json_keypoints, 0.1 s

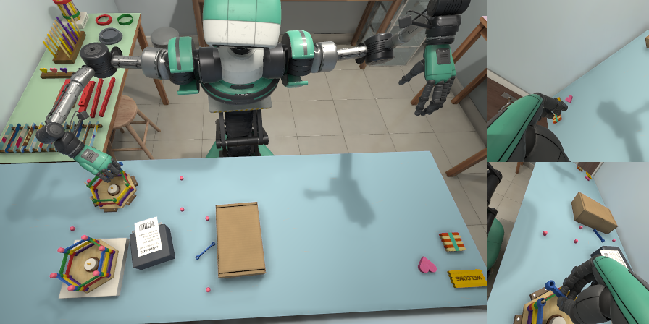R 355 -498 118, -4 -1 -100, 48 88 -3, 0, tips 18 42 123, 22 57 123, 5 54 123, -12 52 120, -28 65 109. L 360 456 400, 1 0 -100, -100 0 -1, 96, tips 15 12 123, 21 -106 124, 4 -106 125, -13 -107 122, -28 -104 102. Base. Camera 805 -83 912, -48 7 -88, 11 99 1
{"right": {"points": [360.0, -496.0, 238.4, 349.9, -506.4, 118.8, 359.5, -488.8, 118.2], "thumb": [18.0, 42.2, 123.5], "index": [21.8, 56.5, 123.1], "middle": [5.3, 53.6, 123.0], "ring": [-12.0, 52.1, 119.9], "little": [-27.9, 65.3, 108.8]}, "left": {"points": [358.3, 456.5, 520.4, 301.6, 456.4, 399.7, 417.6, 456.3, 401.0], "thumb": [15.1, 12.0, 123.1], "index": [21.1, -105.7, 124.2], "middle": [4.0, -106.2, 125.3], "ring": [-12.5, -106.9, 121.6], "little": [-28.1, -104.4, 102.2]}, "base": [0.0, 0.0, 0.000]}

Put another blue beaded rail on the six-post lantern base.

{"right": {"points": [359.4, -494.7, 239.2, 349.5, -505.3, 119.6, 359.1, -487.8, 119.0], "thumb": [18.5, 60.0, 115.6], "index": [20.2, 47.2, 119.1], "middle": [5.2, 45.9, 119.1], "ring": [-12.1, 51.9, 119.9], "little": [-27.8, 65.2, 108.8]}, "left": {"points": [358.0, 458.2, 519.8, 301.3, 458.0, 399.2, 417.3, 457.9, 400.4]}, "base": [12.1, -19.1, 0.067]}
